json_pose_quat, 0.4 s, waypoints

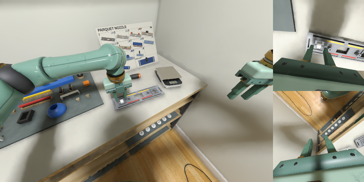R 452 -360 154, -1 -1 -100, 0 100 -1, 40. L 513 93 51, 0 0 -100, 41 -91 0, 34. Base. Head 2 47. Camera 225 3 405, 69 3 -73, 4 -100 0
{"right": {"position": [0.452, -0.360, 0.154], "rotation": [0.004, 0.000, -1.000, 0.004], "gripper": 0.040}, "left": {"position": [0.513, 0.093, 0.051], "rotation": [0.001, 0.978, 0.208, 0.000], "gripper": 0.034}, "base": [0.000, 0.000, 0.000], "head": [0.037, 0.814]}

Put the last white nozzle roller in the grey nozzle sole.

{"left": {"position": [0.487, 0.169, 0.096], "rotation": [-0.003, 0.975, 0.221, 0.002]}}
